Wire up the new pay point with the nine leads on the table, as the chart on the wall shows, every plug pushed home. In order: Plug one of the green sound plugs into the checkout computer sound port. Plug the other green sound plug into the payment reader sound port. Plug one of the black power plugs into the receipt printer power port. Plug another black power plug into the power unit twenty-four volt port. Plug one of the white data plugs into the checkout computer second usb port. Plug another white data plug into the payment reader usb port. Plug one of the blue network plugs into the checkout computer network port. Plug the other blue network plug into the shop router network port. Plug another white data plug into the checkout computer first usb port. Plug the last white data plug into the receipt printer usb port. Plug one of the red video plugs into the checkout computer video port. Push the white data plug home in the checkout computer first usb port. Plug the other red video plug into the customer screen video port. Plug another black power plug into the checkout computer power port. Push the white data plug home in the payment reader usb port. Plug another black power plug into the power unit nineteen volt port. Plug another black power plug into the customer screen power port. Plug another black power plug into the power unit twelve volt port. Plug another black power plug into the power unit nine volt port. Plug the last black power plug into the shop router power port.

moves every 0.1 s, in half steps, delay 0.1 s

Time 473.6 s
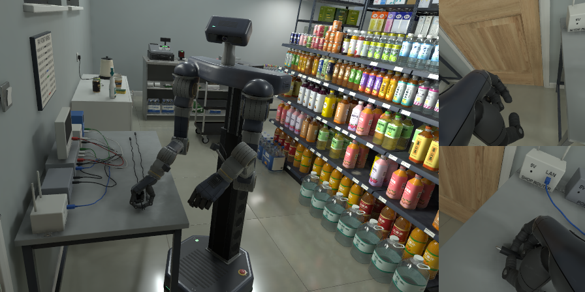C521 R442678520514593467408500461000t518536605i520557607m507544566r490540559l479540553e465650624 L499645482474594523566499575008t518470606i518436608m506456574r490460566l479460559e545649544

R500476503i500493496m500500497l500501498
Rm500501498r499501499
hold
hold
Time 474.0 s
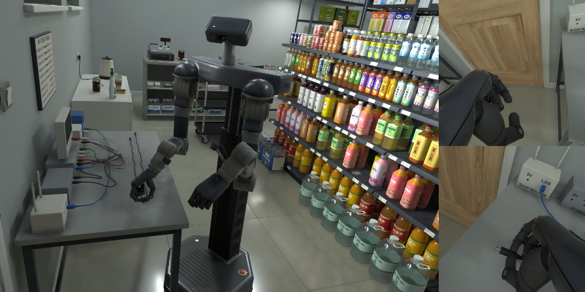C521 R442673521514593467408500461000t518535606i519556607m507544563r490541557l478541551e465650624 L499645482474594523566499575008t518470606i518436608m506456574r490460566l479460559e545649544

Rm500501500r500502499l500501499
hold
R499500502
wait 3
R476482527502516501500
R450466553502530501500
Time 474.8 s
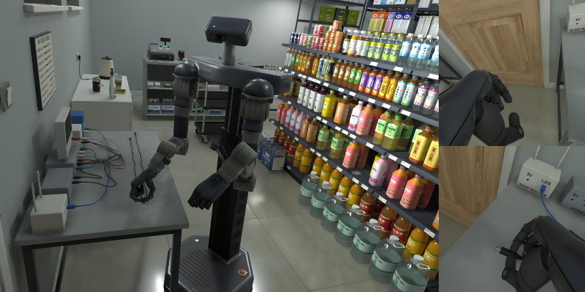C521 R442673521513593467407500462000t518535606i519556607m507545563r490543556l478542550e465650624 L499645482474594523566499575008t518470606i518436608m506456574r490460566l479460559e545649544

R440462563502536501500
R439466564502536501500t501510495i501492495
R439472564502536504500t502511494i502490494
R439478564502536504500t502513492i503488493
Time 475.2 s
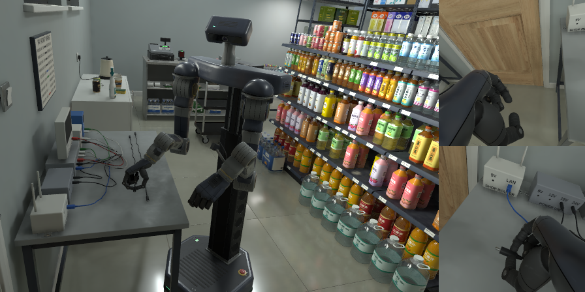C521 R428665534503594465401499489000t518536605i519556607m507545563r490543556l478542550e466650627 L499645482474594523566499575008t518470606i518436608m506456574r490460566l479460559e545649544

R439482564502536501500t502515491i503487492
R436484565502538501500t502514492
R436484565503538502500t501509495i502491495m500500499r500501499
R436482565503538502500t500507497i501494497
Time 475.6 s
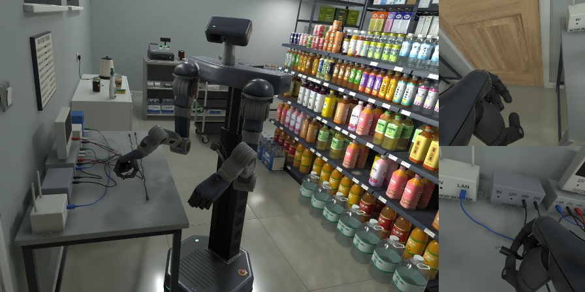C521 R414661548492594467401497517000t519536605i519556607m507545563r490543556l478542550e467650627 L499645482474594523566499575008t518470606i518436608m506456574r490460566l479460559e545649544

R436482565502538504500
R437482563502536504500
R437482563502536501500r500499500
R437484563502538501500
